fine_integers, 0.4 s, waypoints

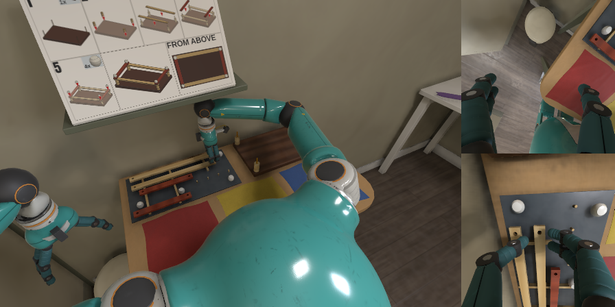R 546 -141 59, 3 -2 -100, -99 15 -3, 30, tips 0 -24 146, 12 23 147, -12 23 146. L 331 329 184, 0 0 -100, 34 -94 1, 126, tips 0 75 145, 12 -74 147, -12 -74 147. Base. Camera -74 147 719, 61 -38 -69, -55 -84 -3
54608,-14081,5943,-20370,23789,-529,2993,0,-2405,14583,1152,2305,14680,-1151,2290,14633,33145,32940,18381,30891,5413,53,12610,0,7515,14544,1152,-7408,14653,-1151,-7408,14653,0,0,0

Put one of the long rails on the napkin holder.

61573,646,4762,-20339,23739,-558,3011,0,-2414,14580,1151,2362,14673,-1151,2301,14628,33152,32951,18392,30878,5413,60,12610,0,7515,14544,1151,-7408,14653,-1152,-7408,14653,-19,19,0
